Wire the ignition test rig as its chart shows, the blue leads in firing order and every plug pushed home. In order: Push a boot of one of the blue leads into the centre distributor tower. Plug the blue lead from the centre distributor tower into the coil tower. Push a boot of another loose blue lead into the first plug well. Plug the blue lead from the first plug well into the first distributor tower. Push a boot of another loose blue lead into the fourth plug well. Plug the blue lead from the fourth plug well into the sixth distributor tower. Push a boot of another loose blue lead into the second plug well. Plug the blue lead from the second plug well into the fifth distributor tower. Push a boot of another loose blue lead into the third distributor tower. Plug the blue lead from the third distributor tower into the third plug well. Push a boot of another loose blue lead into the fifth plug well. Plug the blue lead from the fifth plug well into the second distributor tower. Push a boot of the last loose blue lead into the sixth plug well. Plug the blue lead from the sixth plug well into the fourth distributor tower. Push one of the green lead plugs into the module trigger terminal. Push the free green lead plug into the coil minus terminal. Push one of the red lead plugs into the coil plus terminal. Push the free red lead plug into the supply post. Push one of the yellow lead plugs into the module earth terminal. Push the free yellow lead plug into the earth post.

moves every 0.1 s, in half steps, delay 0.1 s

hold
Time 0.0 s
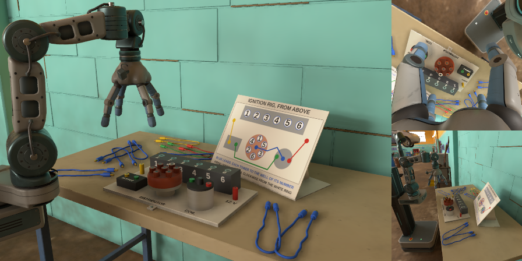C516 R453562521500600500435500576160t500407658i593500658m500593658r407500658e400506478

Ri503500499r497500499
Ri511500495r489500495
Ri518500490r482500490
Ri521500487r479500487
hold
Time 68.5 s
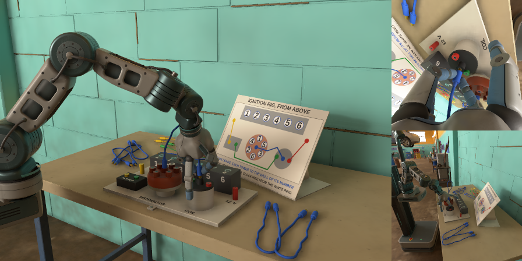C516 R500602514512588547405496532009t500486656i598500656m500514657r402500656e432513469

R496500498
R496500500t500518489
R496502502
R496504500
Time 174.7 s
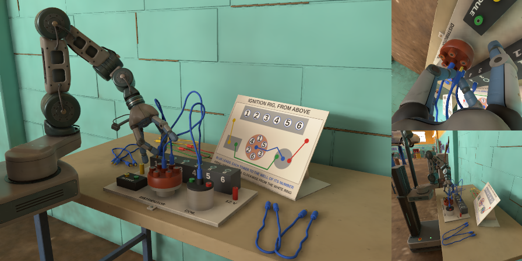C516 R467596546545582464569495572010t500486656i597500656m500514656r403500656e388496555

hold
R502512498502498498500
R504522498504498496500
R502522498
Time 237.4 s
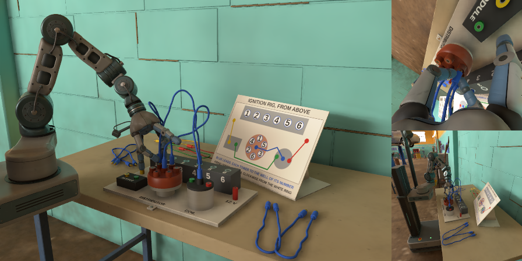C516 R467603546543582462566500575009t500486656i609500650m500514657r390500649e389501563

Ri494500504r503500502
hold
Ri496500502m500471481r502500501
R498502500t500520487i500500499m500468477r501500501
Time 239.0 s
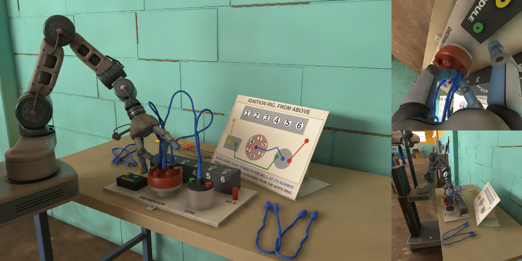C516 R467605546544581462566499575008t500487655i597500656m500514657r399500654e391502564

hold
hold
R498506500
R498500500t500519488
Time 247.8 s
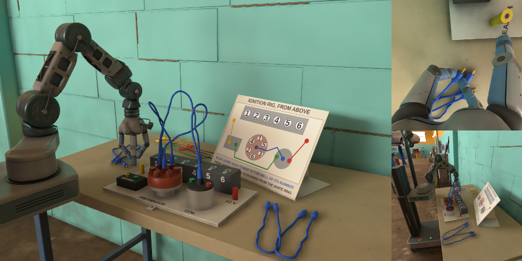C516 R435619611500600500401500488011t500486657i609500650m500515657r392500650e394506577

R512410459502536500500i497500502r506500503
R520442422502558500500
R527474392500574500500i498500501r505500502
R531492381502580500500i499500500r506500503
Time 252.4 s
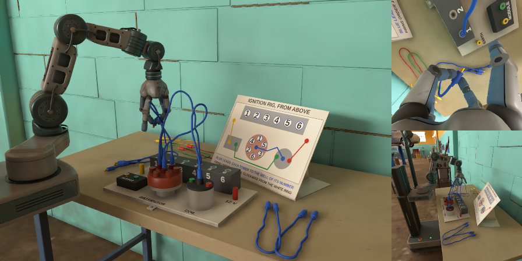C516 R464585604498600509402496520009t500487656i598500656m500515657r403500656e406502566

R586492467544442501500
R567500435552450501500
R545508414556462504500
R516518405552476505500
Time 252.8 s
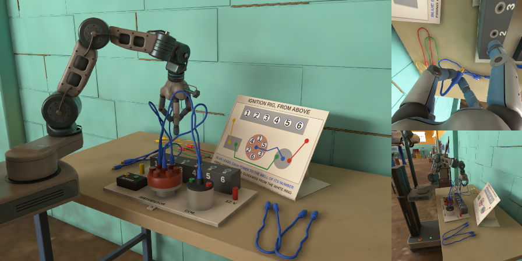C516 R480584596489593536402497480009t500487656i598500656m500515657r403500656e427505552

R498526405546486507500e559526414
R487534416537494508500
R483542430529498507500
R485550450519500506500
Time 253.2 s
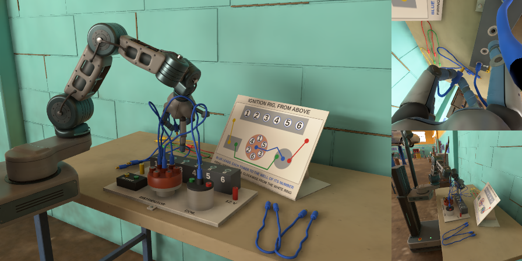C516 R479589578482577560405500470009t500487656i598500656m500515657r403500656e436510536

R489554467512500505500
R494550483
R494554499
R491548513
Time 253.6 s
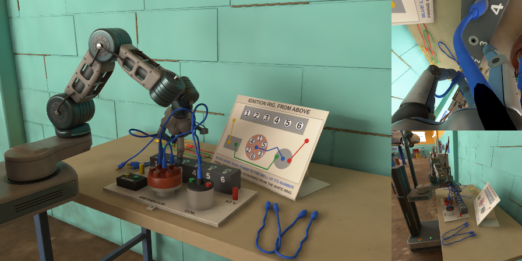C516 R478596570483576563405504470009t500487656i581500661m500515657r403500656e437512533

R490542519
R490538523
hold
hold
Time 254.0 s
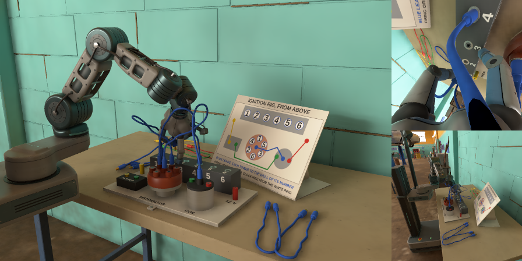C516 R478597570485578560405504470009t500487656i576500662m500515657r403500656e435512535

hold
hold
hold
R490536519
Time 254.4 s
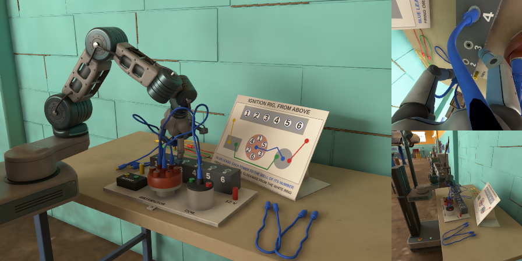C516 R478597570485579559405504470009t500487656i576500662m500515657r403500656e435512535

hold
hold
hold
hold
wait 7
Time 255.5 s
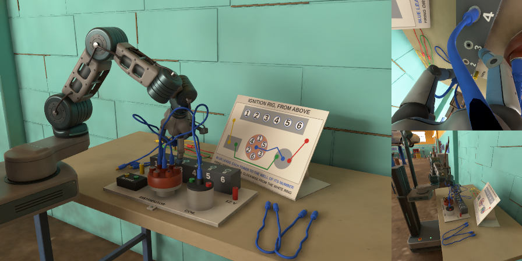C516 R478597570485579560405504470009t500487656i576500662m500515657r403500656e435512535

hold
hold
hold
hold
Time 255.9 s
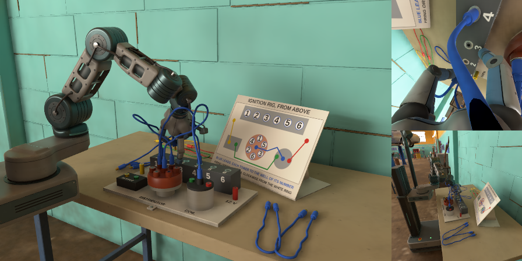C516 R478597570485579560405504470009t500487656i576500662m500515657r403500656e435512535

hold
hold
hold
hold
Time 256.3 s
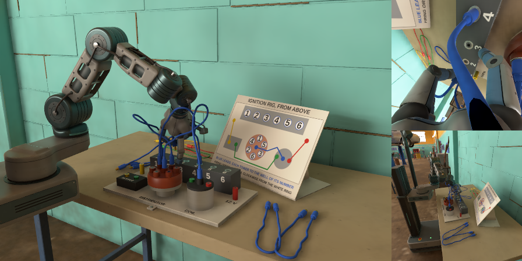C516 R478597570485579560405504470009t500487656i576500662m500515657r403500656e435512535

hold
hold
hold
hold
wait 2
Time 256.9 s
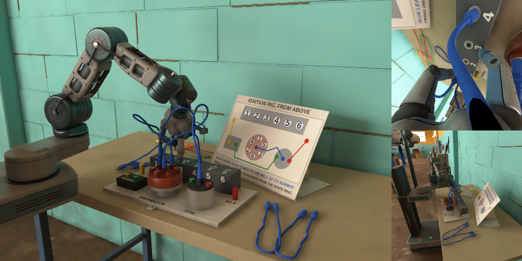C516 R478597570485579560405504470009t500487656i576500662m500515657r403500656e435512535

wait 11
R490534519
R492524515
R495510514
R497496508
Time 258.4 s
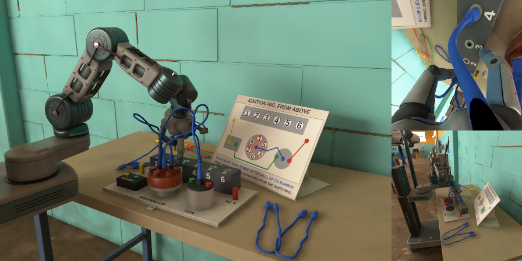C516 R478596571483578561405503470009t500487656i581500661m500515657r403500656e436512535

R502484502
R503470510507504509500
R503460528495510506500
R501460552484516502500
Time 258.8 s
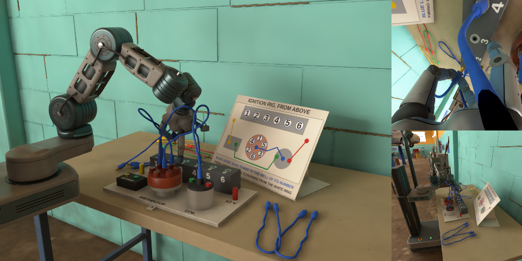C516 R479590574481576562404499473009t500487656i597500656m500515657r403500656e437510535

R503466569474520501500
R512474582462528500500
R521478587452536497500
R525480585450550497500
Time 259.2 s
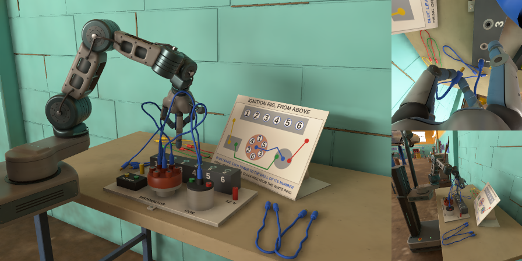C516 R481585589491590543400494494009t500487656i598500656m500515657r403500656e425505550

R532482576454564499500
R537488550466580502500
R537494526478588502500
R531498509488578501500
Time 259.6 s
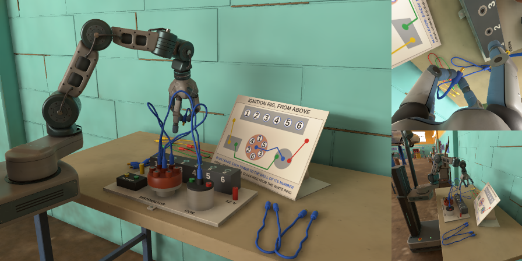C516 R489583600505598519412495548009t500487656i598500656m500515657r403500656e421506562

R522500502492558499500
R512502501496532498500
R504500500
hold
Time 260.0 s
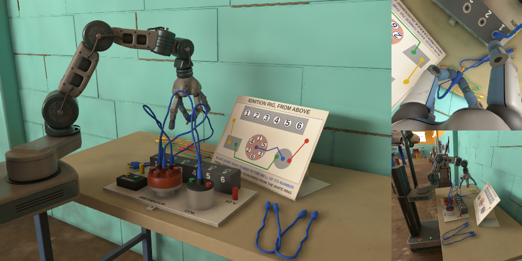C516 R492583600510598514428497570009t500487656i598500656m500515657r403500656e420506565

R502500498500500500500
hold
hold
hold
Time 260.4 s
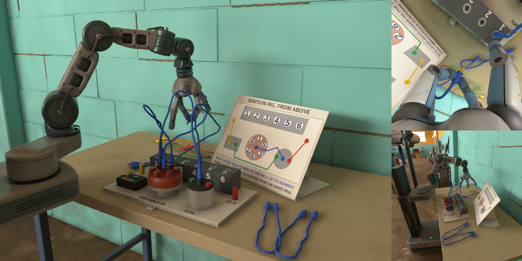C516 R492582600510599514429497570009t500487656i598500656m500515657r403500656e420506565

hold
hold
hold
hold
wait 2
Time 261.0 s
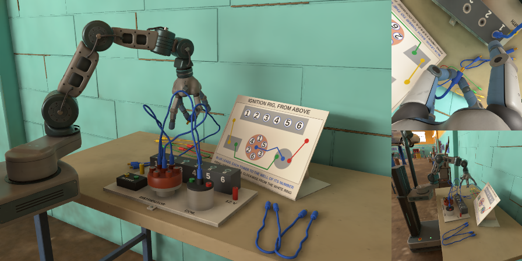C516 R492583600510599514428497570009t500487656i598500656m500515657r403500656e420506565

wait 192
R497502486500510498500
R495502467501522494500
R490502445503536488500
R483506428506546483500
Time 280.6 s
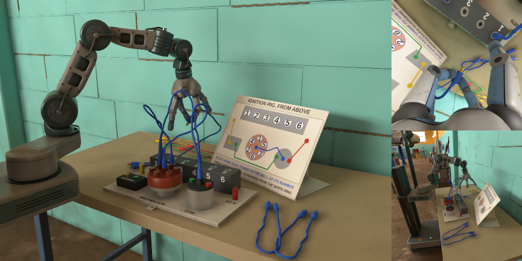C516 R492583595514598513436499577009t500487656i598500656m500515657r403500656e414504563

R470510422511546475500
R455514427516540465500
R448522438518532462500
R449530448518524462500
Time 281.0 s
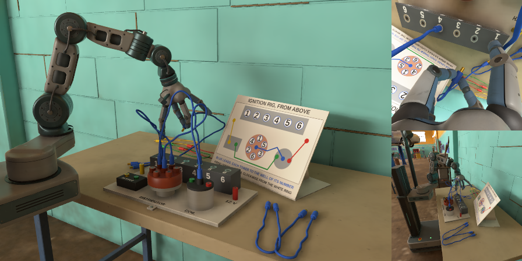C516 R486586580538591515464500593009t500487656i598500656m500515657r403500656e393498558

R460540462515516469500
R469544473510510477500
R481548486505506486500
R492548497
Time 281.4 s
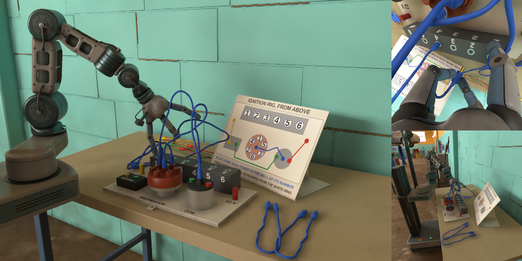C516 R478593572558579519474496596009t500487656i597500656m500515657r403500656e385497556

R500544502
R502536502
R500520502
hold
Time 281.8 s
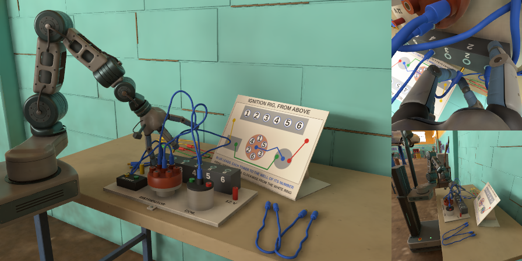C516 R478602572558579519474496596009t500487656i597500656m500515657r403500656e391498556

hold
hold
R500502500
hold
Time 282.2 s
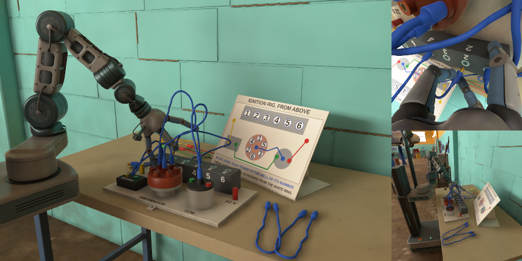C516 R478602573558579519474496596009t500487656i597500656m500515657r403500656e391498556

hold
hold
hold
hold
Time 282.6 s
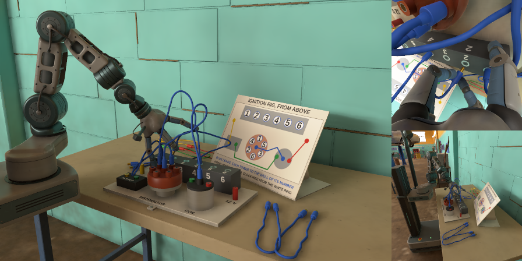C516 R478602572558579519474496596009t500487656i597500656m500515657r403500656e391498556

hold
hold
hold
hold
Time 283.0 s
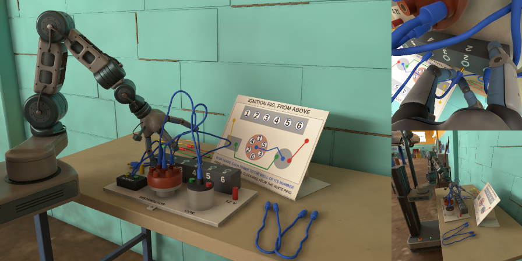C516 R478602572558579519474496596009t500487656i597500656m500515657r403500656e391498556

hold
hold
hold
hold
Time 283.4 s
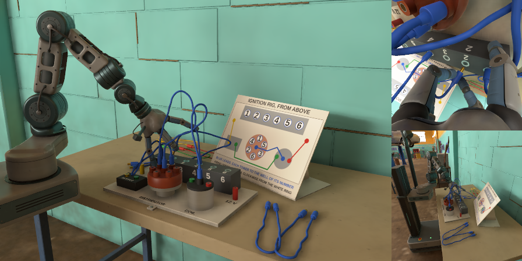C516 R478602572558579519474496596009t500487656i597500656m500515657r403500656e391498556

hold
hold
hold
hold
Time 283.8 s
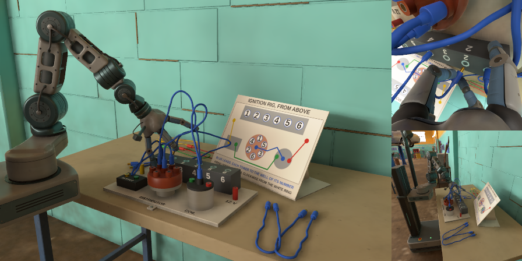C516 R478602572558579519474496596009t500487656i597500656m500515657r403500656e391498556

hold
hold
hold
hold
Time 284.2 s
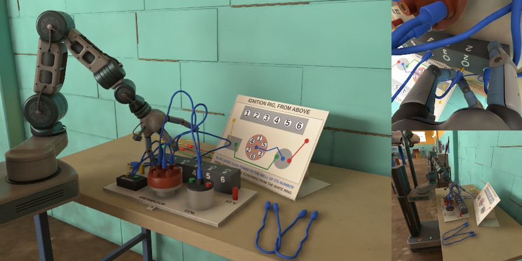C516 R478602572558579519474496596009t500487656i597500656m500515657r403500656e391498556

hold
hold
hold
hold
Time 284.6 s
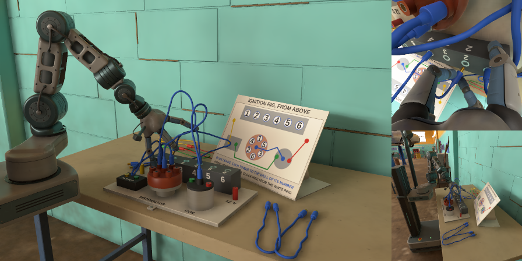C516 R478602572558579519474496596009t500487656i597500656m500515657r403500656e391498556

hold
hold
hold
hold
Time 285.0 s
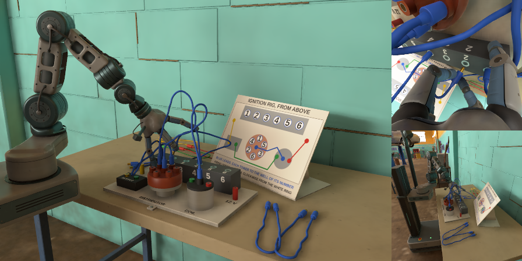C516 R478602572558579519474496596009t500487656i597500656m500515657r403500656e391498556

hold
hold
hold
hold
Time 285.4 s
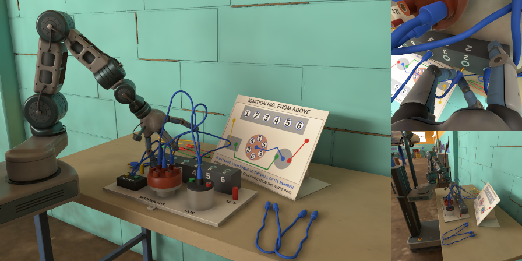C516 R478602572558579519474496596009t500487656i597500656m500515657r403500656e391498556

hold
hold
hold
hold
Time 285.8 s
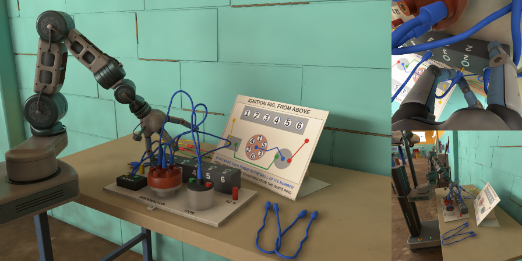C516 R478602572558579519474496596009t500487656i597500656m500515657r403500656e391498556

hold
hold
hold
hold
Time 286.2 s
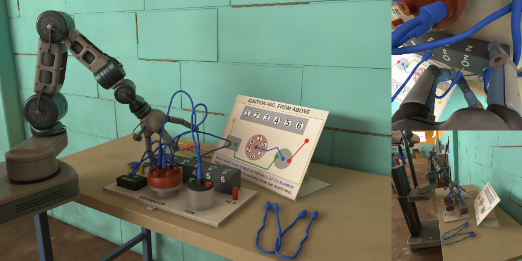C516 R478602572558579519474496596009t500487656i597500656m500515657r403500656e391498556

hold
hold
hold
hold
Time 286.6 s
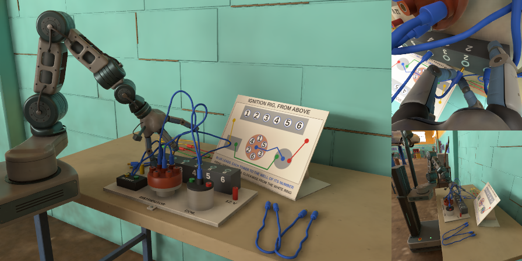C516 R478602572558579519474496596009t500487656i597500656m500515657r403500656e391498556

hold
hold
hold
hold
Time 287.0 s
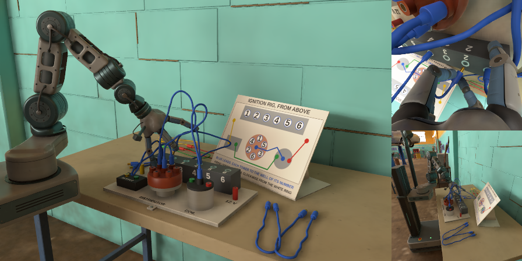C516 R478602573558579519474496596009t500487656i597500656m500515657r403500656e391498556

hold
hold
hold
hold
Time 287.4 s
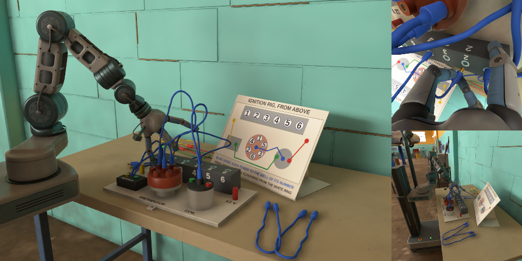C516 R478602573558579519474496596009t500487656i597500656m500515657r403500656e391498556

hold
hold
hold
hold
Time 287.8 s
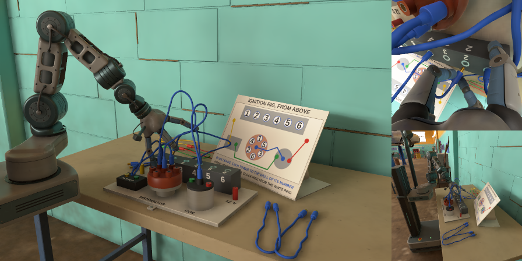C516 R478602572558579519474496596009t500487656i597500656m500515657r403500656e391498556

R502510500502500498500e506508497
R504520500504498498500
R502522500
R502518498500500500500
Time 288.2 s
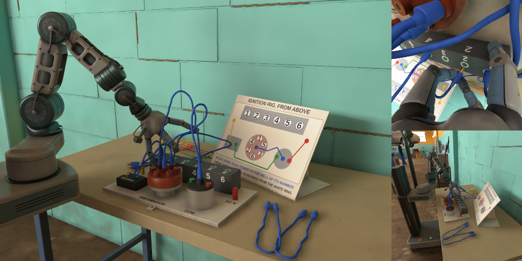C516 R478605573558579520473495596009t500487656i597500656m500515657r403500656e394500556

R494510499497500508500
R490504497497500514500
R488502497494500517500
R486502495494500521500
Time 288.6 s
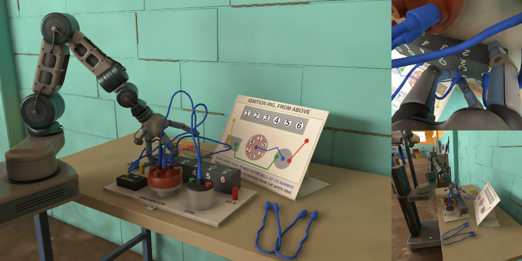C516 R478606572553582519473495596009t500487656i597500656m500515657r403500656e394500556

R486502497
hold
hold
hold
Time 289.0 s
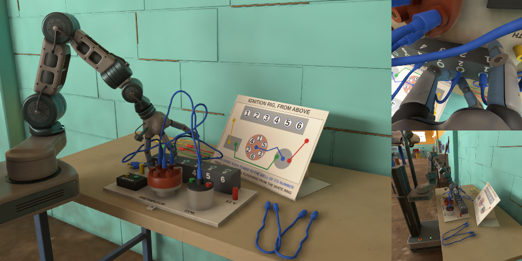C516 R477606572547587517474495596009t500487656i597500656m500515657r403500656e395500556

hold
R494510497t500520488m500468478
R494516497t500521487m500467477
R494520497
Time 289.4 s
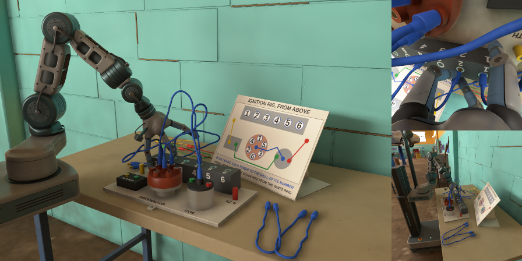C516 R477607572547586517474495596009t500487656i597500656m500515657r403500656e395500556

R494522497
R494526499
R494530499
R494530499
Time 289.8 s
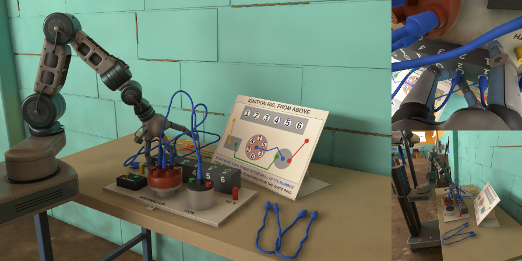C516 R477608572548586518474495596008t500488655i597500656m500515657r403500656e396500556

hold
hold
hold
hold
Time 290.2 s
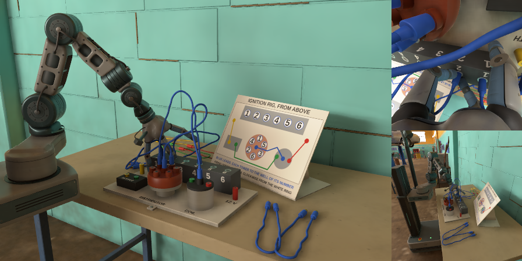C516 R476610572548586518474495596008t500488655i597500656m500515657r403500656e397501556

hold
hold
hold
R496508500
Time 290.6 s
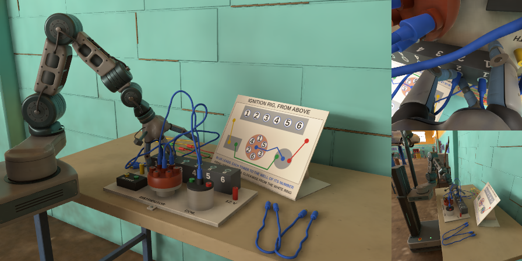C516 R476610572548586518474495596008t500488655i597500656m500515657r403500656e397501556

R496500500t500519489
R496498500t500513493i507500496m500475484r493500496
Rt500500499i515500491m500492495r485500491
R496500500500500502500t500492502i519500488m500505500r475500483
